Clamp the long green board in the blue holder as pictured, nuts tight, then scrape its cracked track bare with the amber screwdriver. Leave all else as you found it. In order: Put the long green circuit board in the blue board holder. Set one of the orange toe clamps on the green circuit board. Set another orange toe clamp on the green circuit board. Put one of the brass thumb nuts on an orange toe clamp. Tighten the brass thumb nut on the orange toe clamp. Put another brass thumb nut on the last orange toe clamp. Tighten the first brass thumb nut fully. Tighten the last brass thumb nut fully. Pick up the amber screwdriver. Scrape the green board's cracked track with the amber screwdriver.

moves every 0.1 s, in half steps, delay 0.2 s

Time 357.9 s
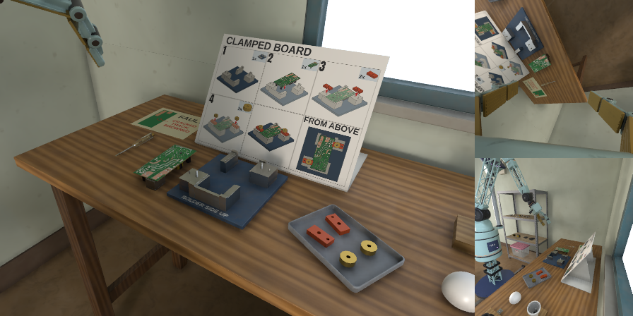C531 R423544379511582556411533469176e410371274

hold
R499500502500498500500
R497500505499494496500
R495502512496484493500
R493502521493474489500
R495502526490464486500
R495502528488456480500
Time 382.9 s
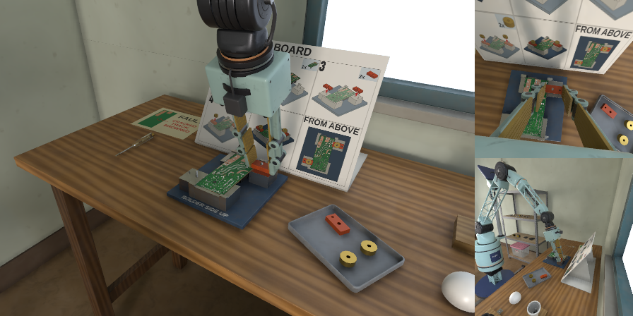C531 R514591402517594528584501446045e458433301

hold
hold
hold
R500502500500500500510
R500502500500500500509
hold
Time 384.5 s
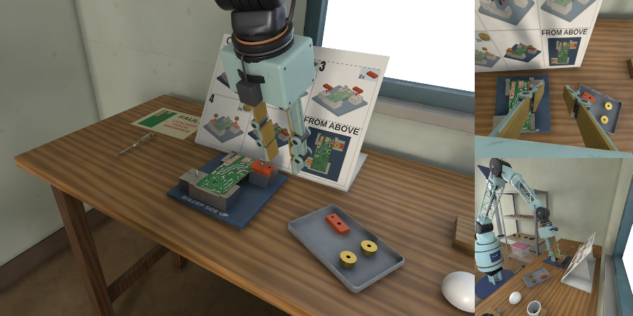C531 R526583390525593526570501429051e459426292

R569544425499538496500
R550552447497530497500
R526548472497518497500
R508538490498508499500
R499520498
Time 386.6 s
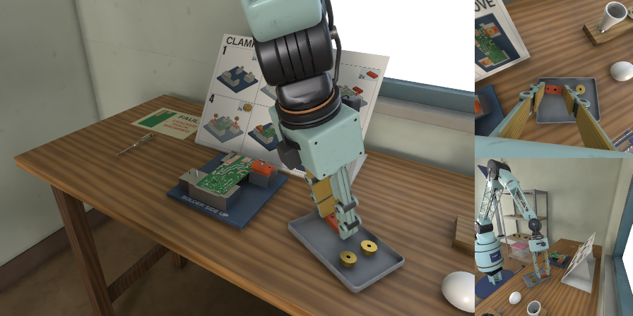C531 R547601368535593514538500407051e471434294

hold
hold
hold
R495478504502498499500
R487454506502494499500
R464430512503488497500
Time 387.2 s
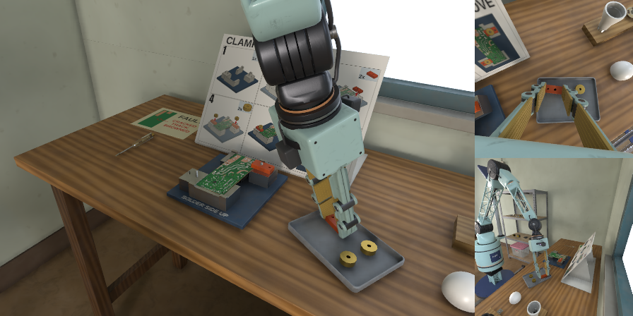C531 R547601368535593514538500407045e471434294

R440426525503484497500
R416428533503478497500
R399444540502474499500
R390460545501472502500
R384470546499472502500
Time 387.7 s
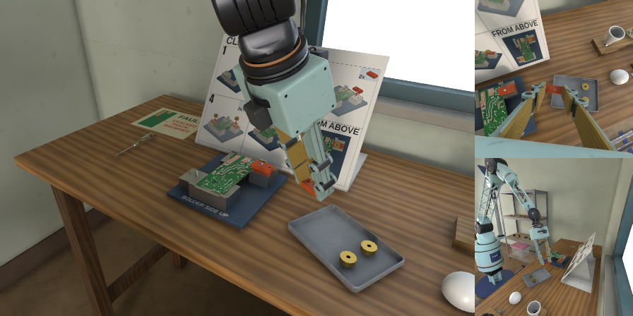C531 R532582374536591523551501414045e459422286

R382484547499472504500
R380490547499470504500
R380502547499470504500
R382514547497470505500
R395528541495474505500
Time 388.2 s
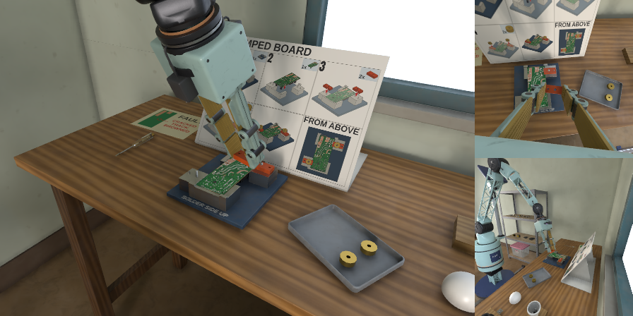C531 R500576386530591530572500430045e442416284

R415540532495478505500
R447546519497484505500
R475542509499492504500
R492526502499496504500
hold
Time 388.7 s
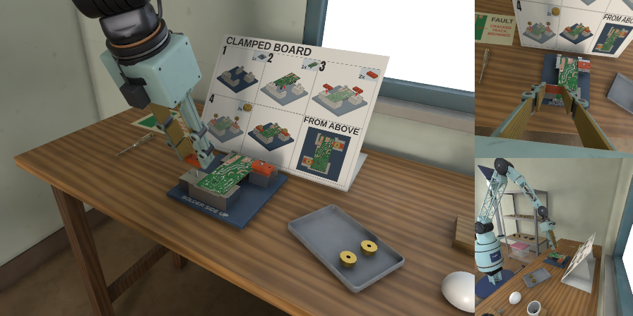C531 R478584395523592531583498445045e434418292

R499502498
hold
hold
hold
hold
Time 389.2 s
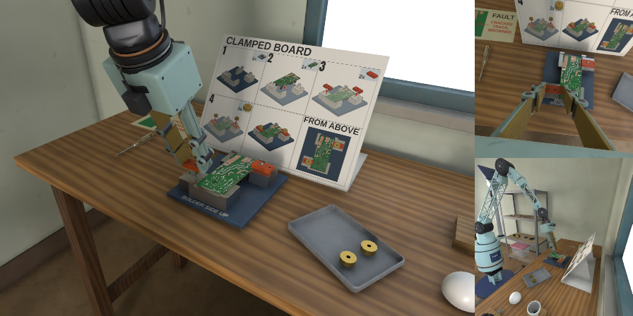C531 R478586395521593531584499446045e435420294

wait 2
R500502500
R499504498
R497508497501500502500
R498510499
R500510500
R500510500
R500510500
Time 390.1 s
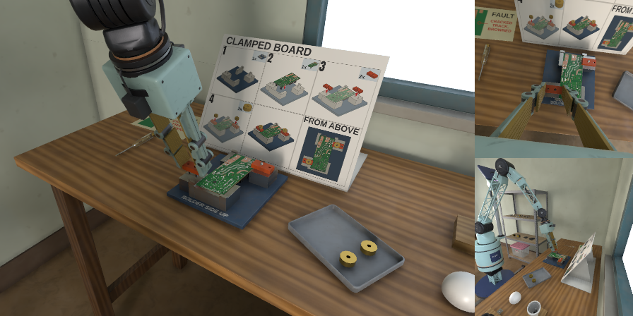C531 R478588394520593532584500446045e436420294

R500510500
R500510500
R500508500
R500506500
R500504500
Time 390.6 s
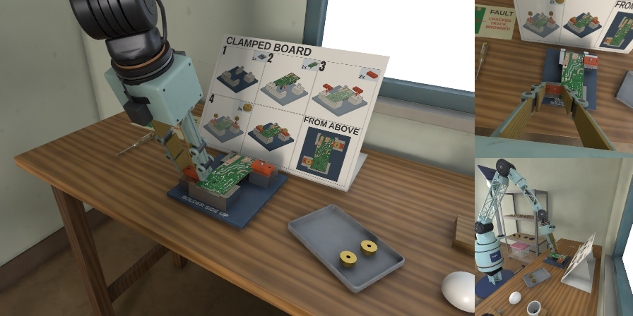C531 R478590394520593532584500446045e436422296

hold
hold
R500500500500500500510
R500500500500500500509
hold
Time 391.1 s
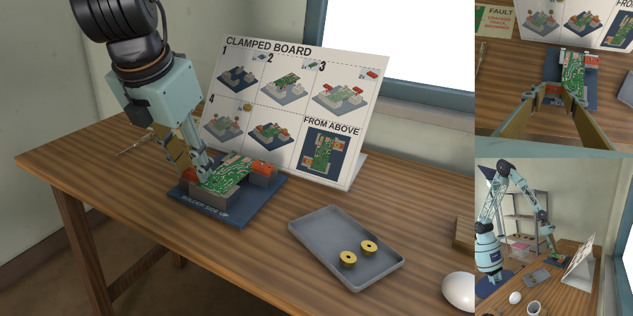C531 R478591394520593532584500446045e436422296

hold
hold
hold
R500490500
R502470499
R510454491496488495481
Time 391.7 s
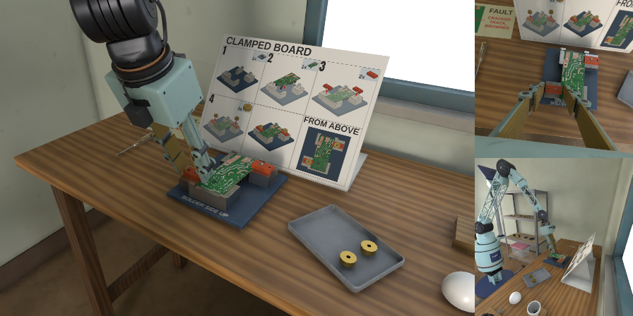C531 R478591394520593532584500446054e436422296

R526450480491470488500
R542460470486458485500
R558470461481454484500
R564480455479452485500
R566486455477452485500
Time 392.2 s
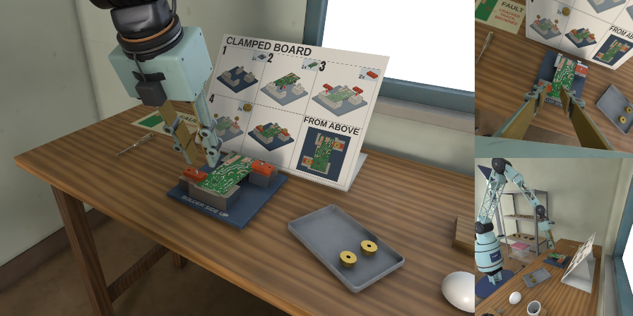C531 R484580390521593530594489468035e437417289

R566490453476452488500
R570494452476450488500
R571498449476448490500
R572502451477448492500
R572504451478448494500
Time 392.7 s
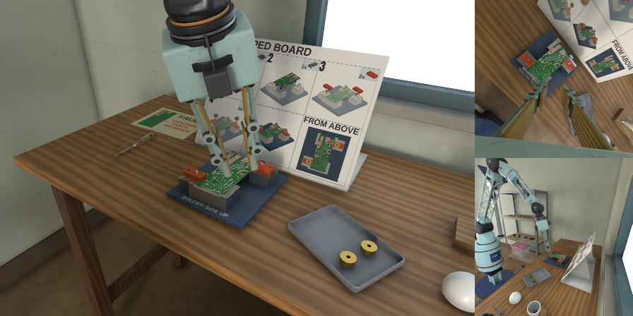C531 R503577377520596521596476518035e445416283

R571508449478448496500
R569508450479448498500
R570512452481448499500
R570514452484446500500
R569518450484446502500
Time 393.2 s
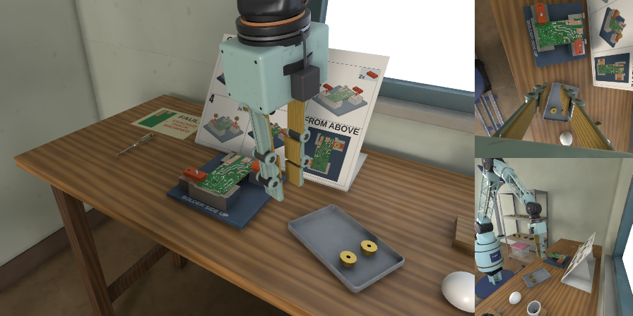C531 R522578364515598511573482566035e457418281

R568522452485446504500
R564530455487446506500
R557538459488446508500
R547544466490450509500
R533546476494460508500
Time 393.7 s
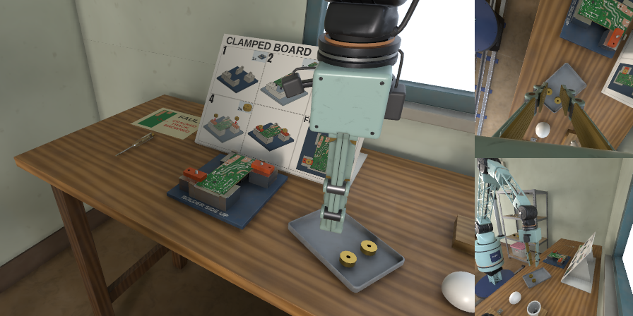C531 R541585351506600504530495595035e472425280

R517542487497476503500
R505530496498490501500
R500516500
R500504500499500498500
hold
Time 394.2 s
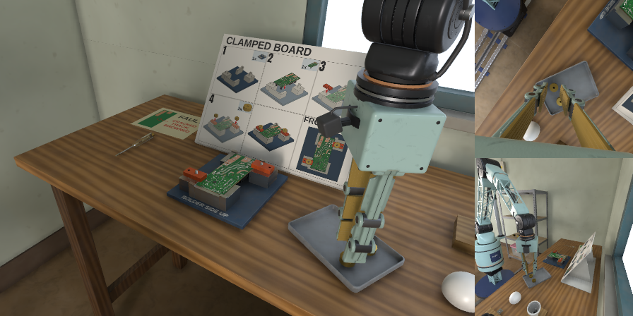C531 R547595347499600500504500600035e484434283

hold
hold
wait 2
R502512499
R502524501
R502530501
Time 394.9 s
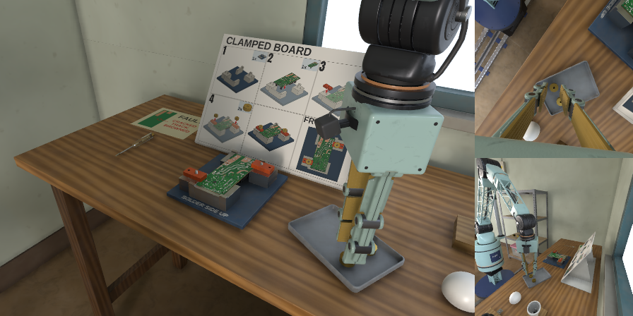C531 R547595347500600500505500600035e484434283

R500526500
hold
R500506500
hold
R500500500500498500485
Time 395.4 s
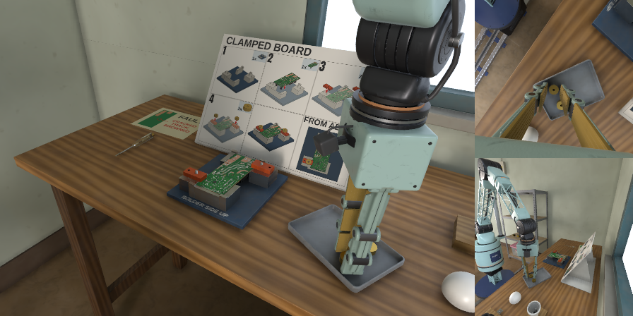C531 R547601347500600500505500600035e486437285

hold
hold
hold
hold
hold
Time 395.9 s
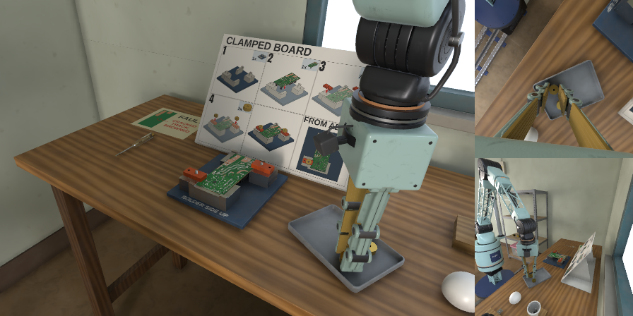C531 R547601347500600500504500600026e486437285

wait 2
R499480504502496499500
R494458510501492498500
R485436527501482498500
R473430547501474498500
R461432569501468498500
R453444585501462498500
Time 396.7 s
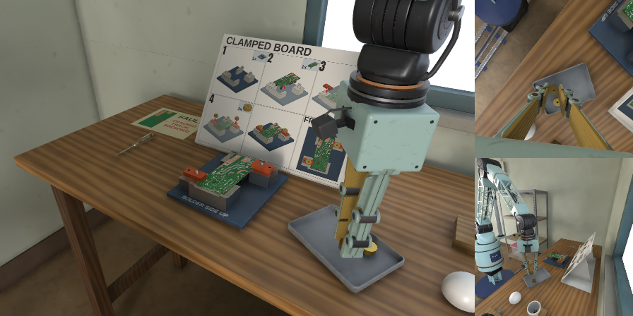C531 R546593350501600502496498600026e482433283

R448460597500460500500
R446470600500460500500
R445482602502460501500
R443488601502460501500
R443500603501460502500
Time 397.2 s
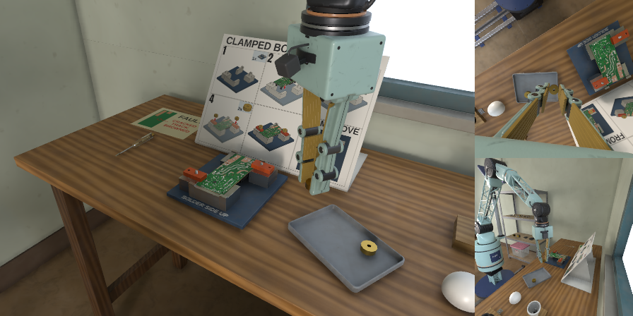C531 R533579372503600502462500593026e470431291

R445510600501462502500
R453526587501466502500
R465536568501472502500
R480540541501482504500
R490534517
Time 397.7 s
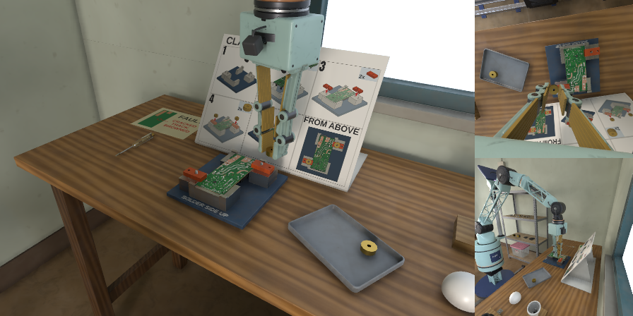C531 R517579399502600500432501573026e464441307

R499520502502498501500
hold
hold
hold
hold
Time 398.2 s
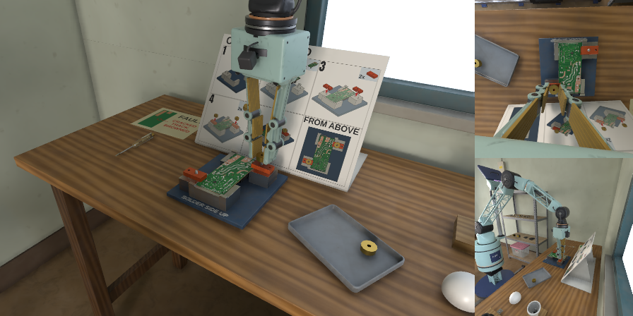C531 R514586404500600500426500567026e464447313

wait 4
R501502502
R499506504
R499508504502500499500
R501508502
R500506500
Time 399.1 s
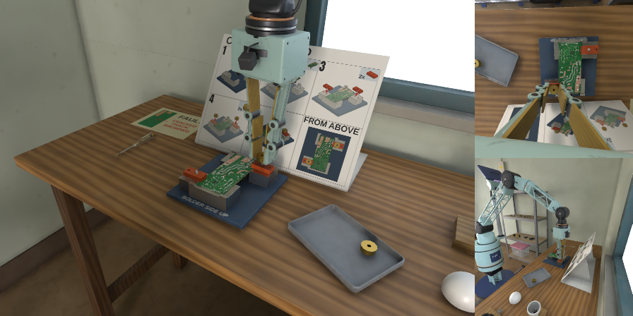C531 R514587404500600500426500567026e465447313

hold
R500500500
hold
hold
hold
hold
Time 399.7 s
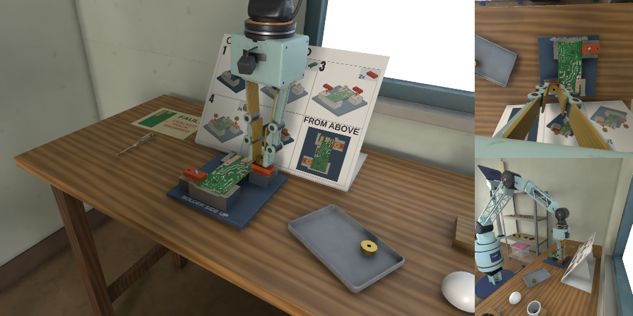C531 R514588405500600501426500567026e465447313

hold
R501500502500534500506
R501500502500568500500
R500500500500582500500
R500500500500582500500
R501500502500580500500
R501500502501580502500
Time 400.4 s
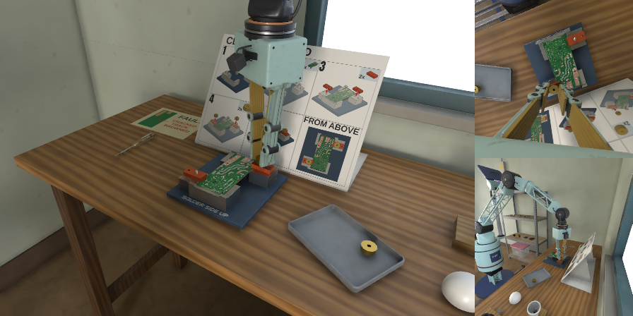C531 R514588404500600500459500591026e465447313

R501500502500580500500
R501500502500580500500
R501500502502580499500
R501500502502580499500
R501500502500580500500
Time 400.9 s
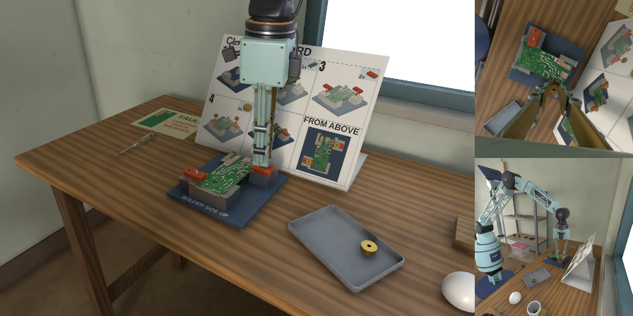C531 R514588404500600500534500594026e465448313

R501500502500580500500
R501500502502582501500
R501500502502580501500
R501500504500580500500
R501500504500580500500
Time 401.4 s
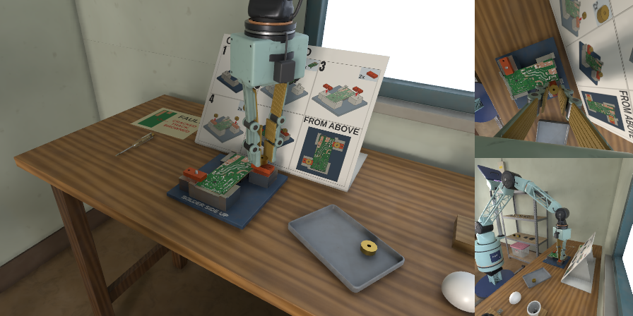C531 R514588404500600500590500543026e465447313

R501500504500580500500
R501500502502580499500
R501500502502580499500
R500500500500580500500
R500500500501580502500
